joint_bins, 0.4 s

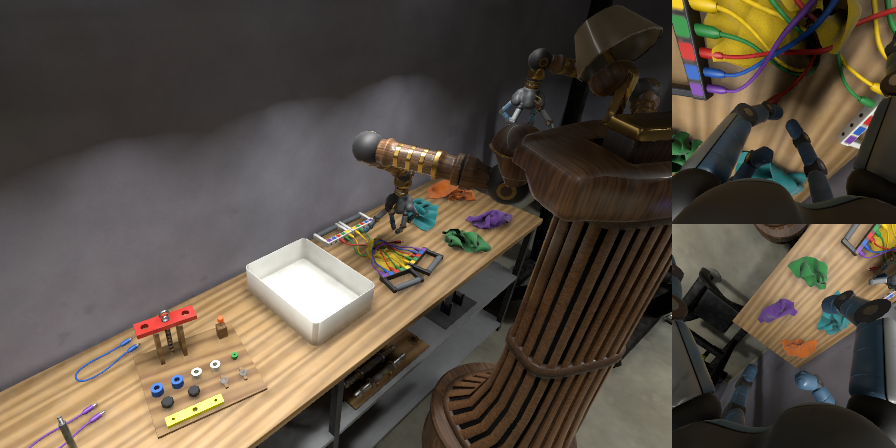R joints 47 108 -71 114 114 -99 44, 567 -153 525, 0 0 -100, 89 47 0, 163, tips 0 -148 155, 80 0 179, 0 35 132, -80 0 179. L joints 51 93 -122 106 84 -58 -30, 628 306 73, 1 0 -100, -9 100 0, 163, tips 0 148 155, 15 0 179, 0 -34 132, -17 0 179. Torso joints 399. Base. Camera -901 1089 1170, 80 -26 -54, -28 -96 5

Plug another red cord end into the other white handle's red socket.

128 128 128 128 128 128 128 212 128 128 128 128 128 128 128 128 128 128 128 128 119 126 127 129 125 126 98 213 128 128 128 128 128 128 128 128 128 128 128 128 129 128 128 128
